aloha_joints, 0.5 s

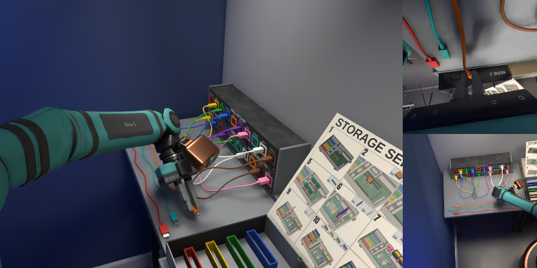R joints 8 3 109 -37 95 128, 553 -207 58, -46 -54 -71, 76 -65 0, 10. Camera -97 -401 641, 85 23 -48, 27 -96 2
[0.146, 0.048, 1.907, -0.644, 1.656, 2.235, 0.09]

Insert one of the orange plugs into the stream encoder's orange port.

[0.094, -0.007, 1.845, -0.772, 1.518, 1.900, 0.00]
